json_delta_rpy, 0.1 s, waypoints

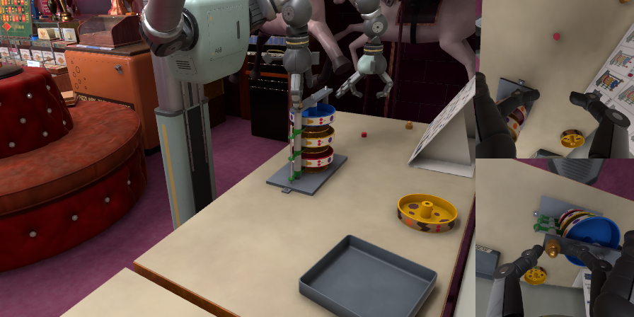R 470 -137 1061, -1 5 -100, -33 94 5, 37, tips 0 -29 145, 23 102 129, 0 27 146, -23 103 129. L 564 214 982, 0 0 -100, 94 34 0, 43, tips 0 31 129, 23 -102 129, 0 -30 131, -23 -103 129. Base. Camera 942 -1075 1385, -54 73 -43, 82 57 -6

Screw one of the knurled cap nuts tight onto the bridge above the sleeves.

{"right": {"position": {"x": 0.1, "y": 0.1, "z": 0.1}, "rotation": {"roll": -0.6, "pitch": -2.5, "yaw": 51.5}, "thumb": {"thumb_x": 0.0, "thumb_y": 0.3, "thumb_z": 0.0}, "index": {"index_x": 0.0, "index_y": 0.1, "index_z": -0.1}, "middle": {"middle_x": 0.0, "middle_y": 0.7, "middle_z": 0.1}, "ring": {"ring_x": 0.0, "ring_y": 0.3, "ring_z": -0.3}}, "left": {"position": {"x": 0.3, "y": -0.9, "z": 0.0}, "grip": 0.35, "thumb": {"thumb_x": 0.0, "thumb_y": 0.9, "thumb_z": -0.1}, "index": {"index_x": 0.0, "index_y": 0.5, "index_z": 0.2}, "middle": {"middle_x": 0.0, "middle_y": 0.2, "middle_z": 0.0}, "ring": {"ring_x": 0.0, "ring_y": 0.0, "ring_z": 0.1}}, "base": {"forward": 0.0, "left": 0.5, "turn_left": 0.0}}
